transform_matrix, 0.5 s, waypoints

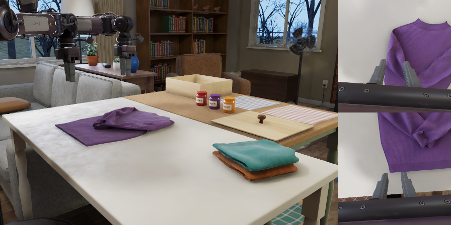R 246 68 187, 0 0 -100, 37 -93 0, 25. L 479 172 187, 0 -1 -100, 36 -93 1, 34. Base. Camera 255 -1188 367, 29 92 -26, 95 -30 0
right matrix: 0.928 0.372 0.001 0.246 0.372 -0.928 -0.003 0.068 0.000 0.003 -1.000 0.187; gripper: 0.025
left matrix: 0.933 0.359 0.001 0.479 0.359 -0.933 -0.008 0.172 -0.002 0.007 -1.000 0.187; gripper: 0.034
base: 0.000 0.000 0.000

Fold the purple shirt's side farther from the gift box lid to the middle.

right matrix: 0.928 0.372 0.001 0.246 0.372 -0.928 -0.003 0.067 0.000 0.003 -1.000 0.065
left matrix: 0.933 0.359 0.001 0.478 0.359 -0.933 -0.008 0.173 -0.002 0.007 -1.000 0.065
